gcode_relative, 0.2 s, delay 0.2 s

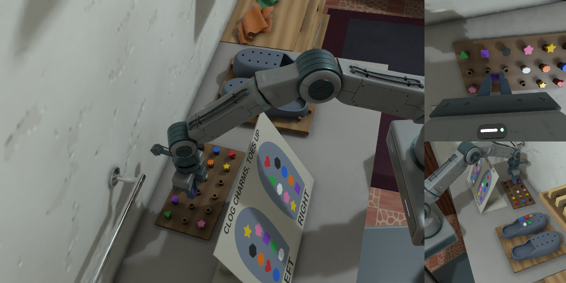R 726 45 61, 0 0 -100, -34 -94 0, 17. Base. Camera 565 863 1272, 7 -63 -77, -100 -1 -8

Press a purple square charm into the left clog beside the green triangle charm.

G91 G1 X-16.4 Y-40.6 Z9.0 A0.0 B-0.1 C0.5 S13.9
